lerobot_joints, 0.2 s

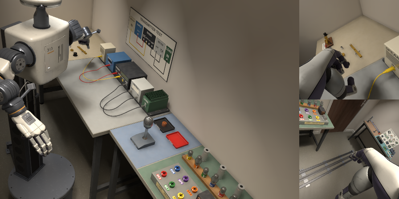R joints 3 66 36 117 72 -99 12, 423 -479 436, 0 0 -100, 100 0 0, 96, tips 15 -12 123, 21 106 124, 4 106 125, -13 107 122, -28 104 102. L joints -51 12 81 93 15 -70 82, -163 743 151, 8 23 -97, 81 -58 -7, 14, tips 17 -27 106, 18 -67 108, 6 -43 74, -10 -40 66, -21 -39 59. Torso joints 835. Base. Camera 1001 -1082 1270, -24 78 -58, 90 41 17
{"right_j1.pos": 3.2, "right_j2.pos": 65.6, "right_j3.pos": 36.1, "right_j4.pos": 117.2, "right_j5.pos": 71.9, "right_j6.pos": -98.9, "right_j7.pos": 11.6, "right_grip.pos": 100, "right_thumb_x.pos": 14.9, "right_thumb_y.pos": -12.0, "right_thumb_z.pos": 123.1, "right_index_x.pos": 21.1, "right_index_y.pos": 105.6, "right_index_z.pos": 124.2, "right_middle_x.pos": 3.9, "right_middle_y.pos": 106.3, "right_middle_z.pos": 125.3, "right_ring_x.pos": -12.5, "right_ring_y.pos": 106.7, "right_ring_z.pos": 121.6, "right_little_x.pos": -28.1, "right_little_y.pos": 104.4, "right_little_z.pos": 102.2, "left_j1.pos": -51.2, "left_j2.pos": 12.3, "left_j3.pos": 81.1, "left_j4.pos": 93.1, "left_j5.pos": 15.1, "left_j6.pos": -70.0, "left_j7.pos": 82.0, "left_grip.pos": 14, "left_thumb_x.pos": 17.2, "left_thumb_y.pos": -26.5, "left_thumb_z.pos": 106.4, "left_index_x.pos": 17.5, "left_index_y.pos": -67.3, "left_index_z.pos": 107.8, "left_middle_x.pos": 6.4, "left_middle_y.pos": -43.3, "left_middle_z.pos": 74.2, "left_ring_x.pos": -10.2, "left_ring_y.pos": -40.2, "left_ring_z.pos": 66.4, "left_little_x.pos": -21.2, "left_little_y.pos": -39.1, "left_little_z.pos": 59.4, "t1.pos": 835.3, "forward.pos": 0.0, "left.pos": 0.0, "turn_left.pos": 0.0}

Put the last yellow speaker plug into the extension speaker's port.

{"done": true}
